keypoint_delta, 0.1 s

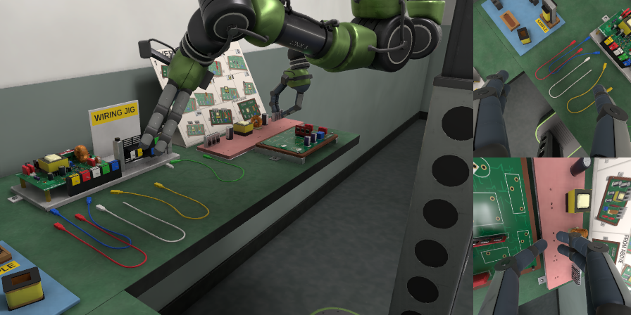R 145 322 1229, -38 91 13, -75 -39 54, 14, tips 0 -16 145, 12 15 146, -12 15 146. L -135 203 629, -48 87 -14, -18 6 98, 126, tips 0 75 145, 12 -74 147, -12 -74 147. Base. Camera 418, 1 37 93, 100 -1 0

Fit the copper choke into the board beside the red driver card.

R464498525507501490537514507t500500500i500500500m500500500 L500500500 B500500500
